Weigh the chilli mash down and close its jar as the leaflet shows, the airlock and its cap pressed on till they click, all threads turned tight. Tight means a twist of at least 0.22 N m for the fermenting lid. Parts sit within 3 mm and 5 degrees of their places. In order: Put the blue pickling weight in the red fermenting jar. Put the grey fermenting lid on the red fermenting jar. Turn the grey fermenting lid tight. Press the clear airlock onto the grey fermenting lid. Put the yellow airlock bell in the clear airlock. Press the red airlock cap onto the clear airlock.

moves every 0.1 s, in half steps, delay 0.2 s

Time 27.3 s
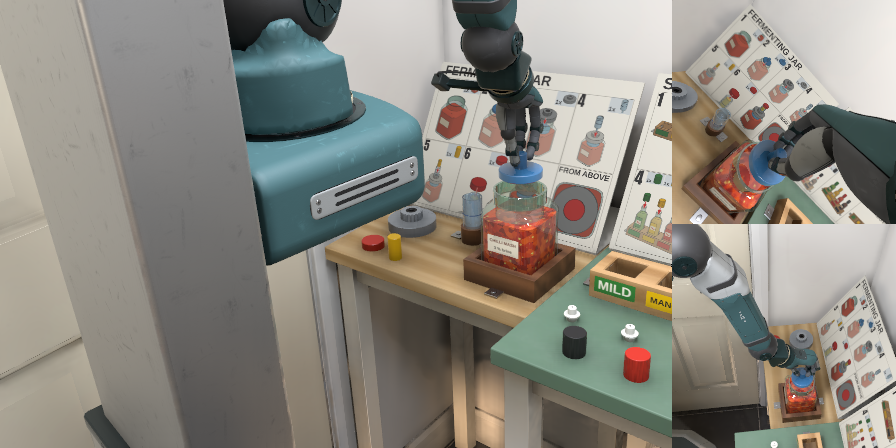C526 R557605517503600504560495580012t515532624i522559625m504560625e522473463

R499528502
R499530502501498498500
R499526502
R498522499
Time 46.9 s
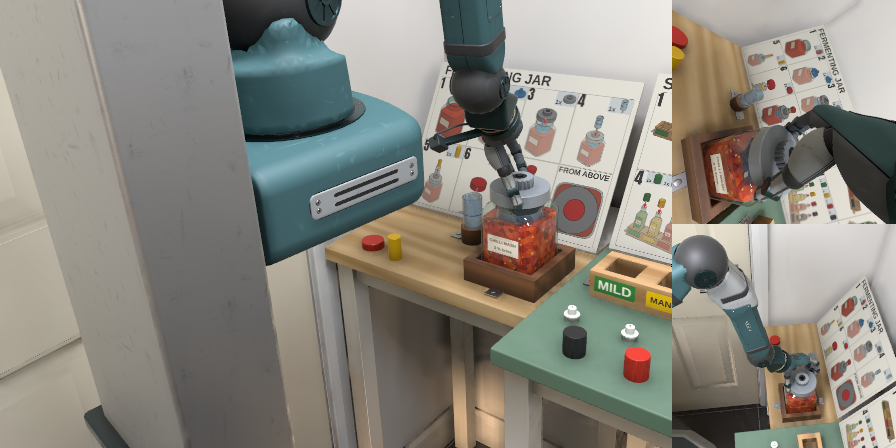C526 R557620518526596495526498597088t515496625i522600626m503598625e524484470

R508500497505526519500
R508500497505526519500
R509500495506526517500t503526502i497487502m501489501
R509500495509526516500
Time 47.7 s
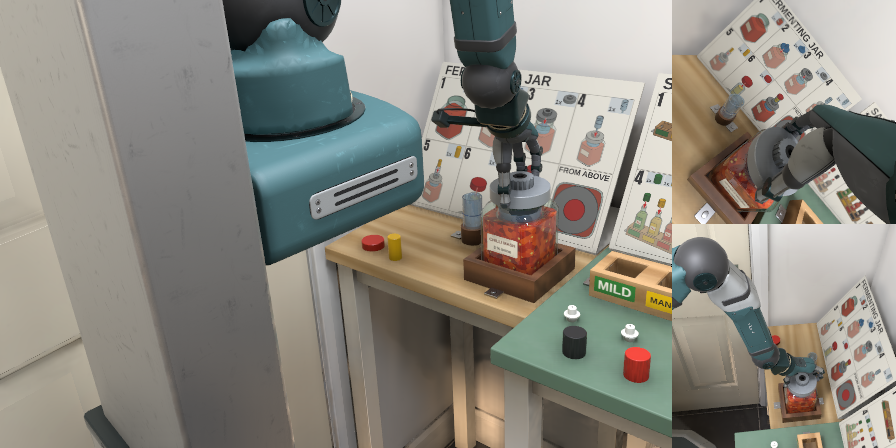C526 R557619518501600502560498580089t512495625i524600626m505598625e526484469

R509504489510528517500t508527502
R512504487511530515500t512527502i495488502m499488500
R512504487513530516500t515527502
R509504488513528516500
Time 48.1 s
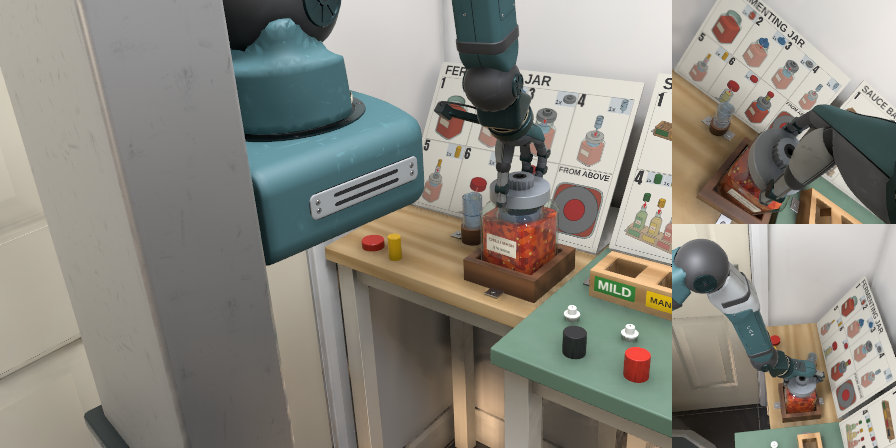C526 R557619518492599512573497568088t508496624i523600626m506599626e527485468

R510506487507518509500
hold
R510506485499506504500
hold
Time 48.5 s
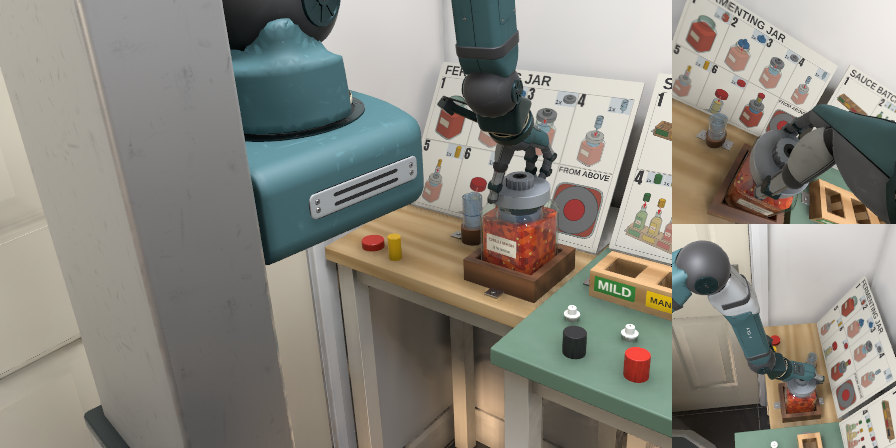C526 R556619519488597520580497559086t516497625i523598627m506599625e527485468

hold
R505502493499502502500
R501500498500500500500
hold
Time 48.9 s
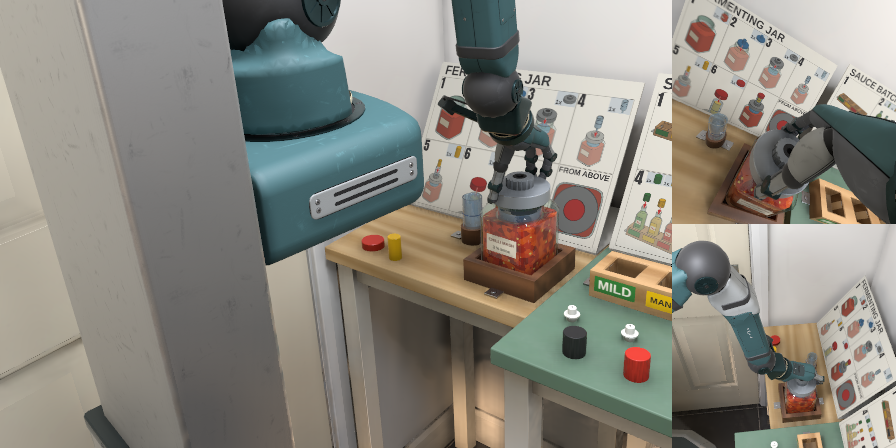C526 R556619519488597520580497560086t516498625i523598627m505599625e527485468

R504502495
hold
hold
R504502495t507524502i498492502
Rt505515502i498496501m500490501
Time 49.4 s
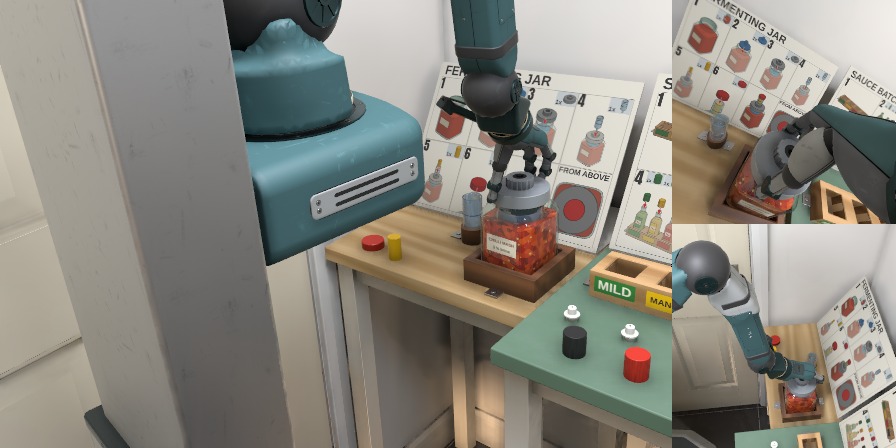C526 R556619519488597520580497560086t515498625i521598627m504599625e527485469

Rt503504501i500503499m501497500
Rt501495499i502507498m502504500
Rt500492498m502507500
Rt499492498i502506498m502506500
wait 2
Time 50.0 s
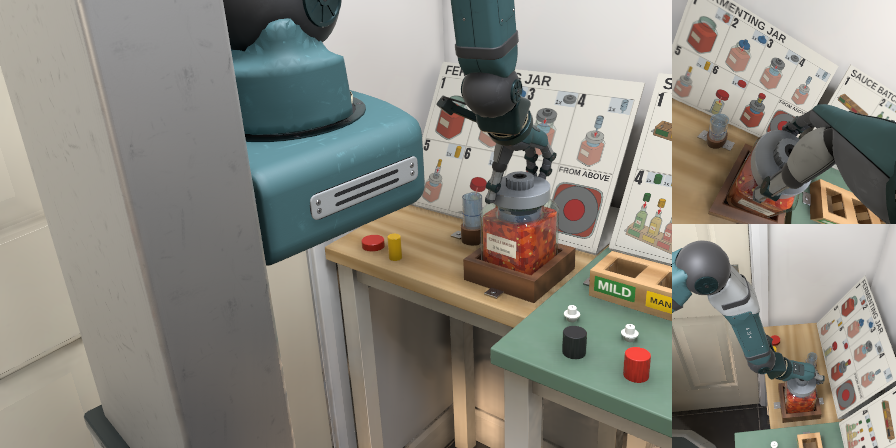C526 R556619519488597520580498559096t516492624i523604625m506604626e527485469

hold
R500486500t500516501i500489500m500488500
R500472500
R499464502t500514501i500490500m500489500
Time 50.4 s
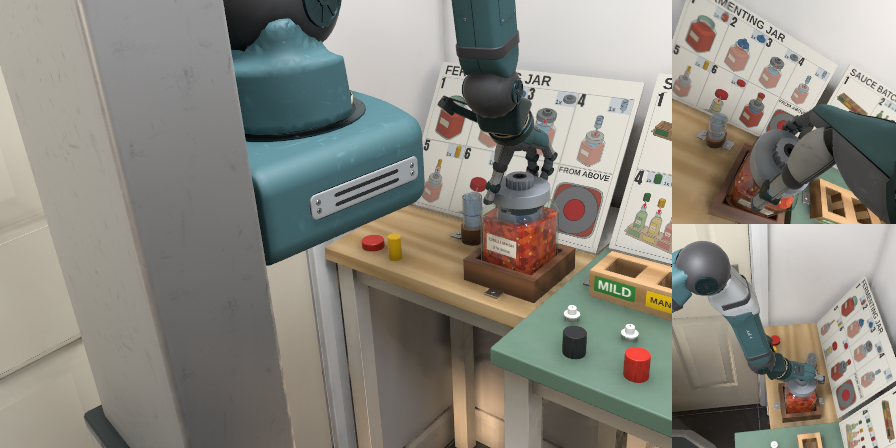C526 R556618519488597520581498559096t515491624i524601626m506604626e527484468

R497464507500498500500t500503501i500502500m500498500
R490472524498492499500t500509501i500496501m500494500
R485480543497486497500t500509500i500494500m500494500
R477496562494478493500t500508499i500491499m500490500
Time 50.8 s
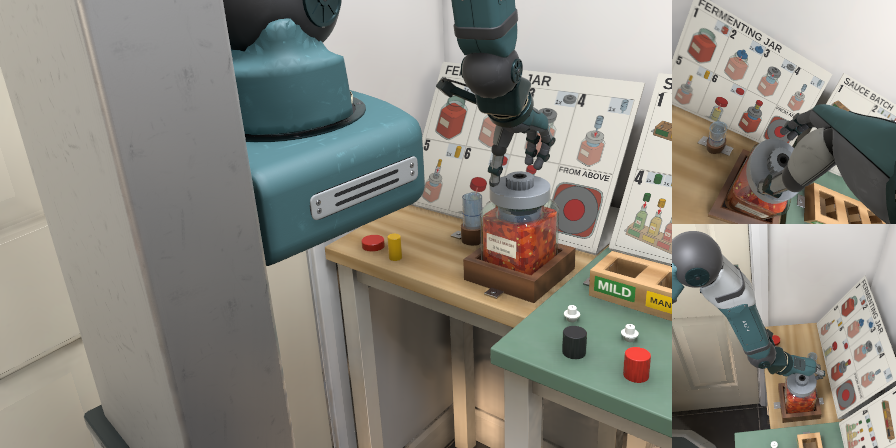C526 R556611521488597520579497561076t515503625i524594626m506595626e524479466

R473512573491470490500t500505499i500492499m500490500
R472528575487466488500i500496500m500495500
R472536571488466487500t500499500i500499500m500499500
R474546565491468486500t500510499i500494500m500495499
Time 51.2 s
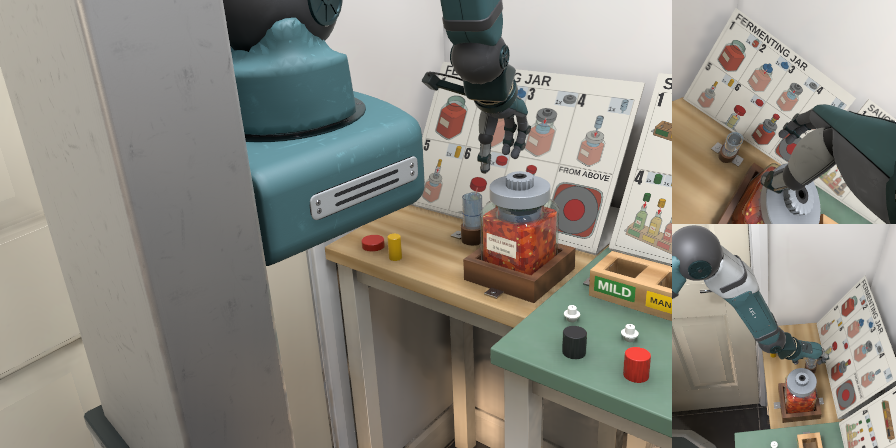C526 R551613535491599511565498576055t515513624i524583625m506583626e520483472

R476552559492470488500t500499500i500499500m500499500
R480554550493476491500t500508499i500496500m500495499
R481550542497482492500t500496500i500501500m500501500
R488538530500490496500
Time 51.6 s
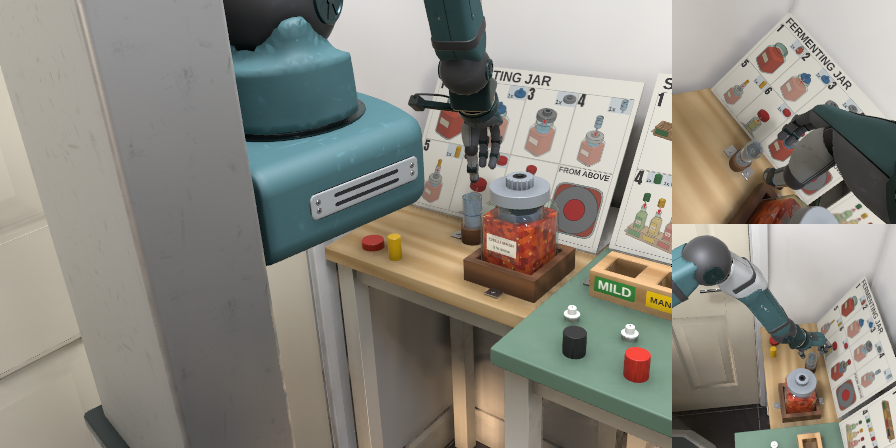C526 R546624548499600502547499588050t515516624i524580625m506581625e517496480

R491526518m500501501
R495514507
R499504502500500500500
hold
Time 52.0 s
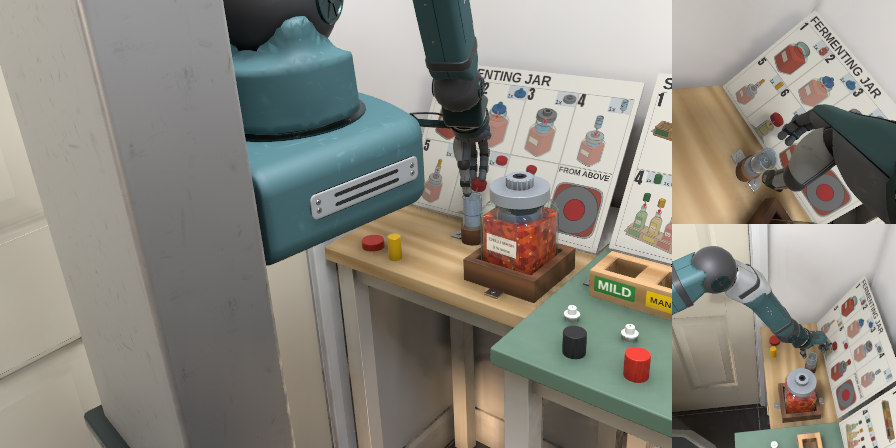C526 R544630552501600501542498591052t515514624i524581625m506581626e516503482

hold
R500518500t500505500i500495500m500494499
R498534499
R498542499t500505500i500495500m500495500
